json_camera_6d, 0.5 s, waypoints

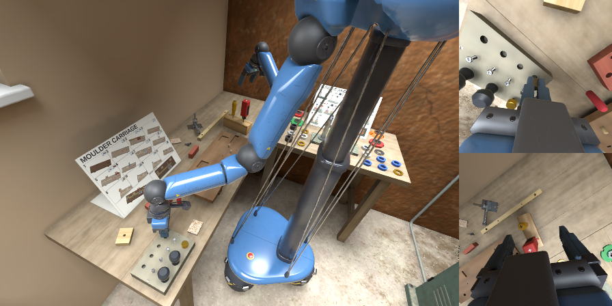R 103 -447 1349, -33 53 78, 73 -38 56, 94. L -241 294 804, -7 78 62, -10 -63 77, 11. Base. Camera 814, 8 -78 -63
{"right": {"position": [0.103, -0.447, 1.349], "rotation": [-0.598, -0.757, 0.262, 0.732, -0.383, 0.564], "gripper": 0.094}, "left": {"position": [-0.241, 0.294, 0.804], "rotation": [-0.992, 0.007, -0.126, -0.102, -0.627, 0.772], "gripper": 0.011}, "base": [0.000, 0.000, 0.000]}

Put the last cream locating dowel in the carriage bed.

{"right": {"position": [0.103, -0.447, 1.350], "rotation": [-0.598, -0.757, 0.262, 0.732, -0.382, 0.564], "gripper": 0.094}, "left": {"position": [-0.148, 0.182, 0.923], "rotation": [-0.972, -0.196, 0.129, 0.222, -0.597, 0.771], "gripper": 0.000}, "base": [0.000, 0.000, 0.000]}
